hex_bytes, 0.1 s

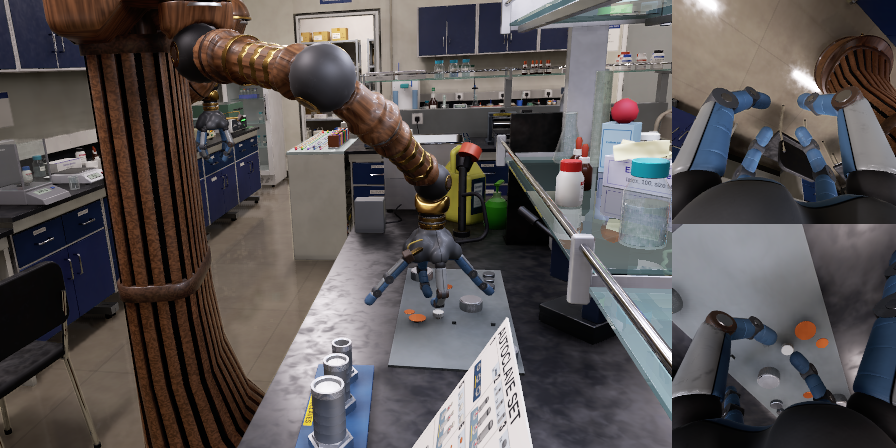R 198 536 1192, 0 100 0, -15 0 99, 33, tips 0 -27 163, 146 0 157, 0 26 163, -140 0 163. L -482 323 2150, -1 100 0, 92 1 -38, 60, tips 0 40 179, 39 0 178, 0 -39 178, -39 0 178. Base. Camera 606, -1 27 96, 100 4 0

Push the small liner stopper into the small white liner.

79B88D85180E80A82BD4480080080080080080080080080080C80080A806801802800800800B22800800800800800800800800800800800800800800800
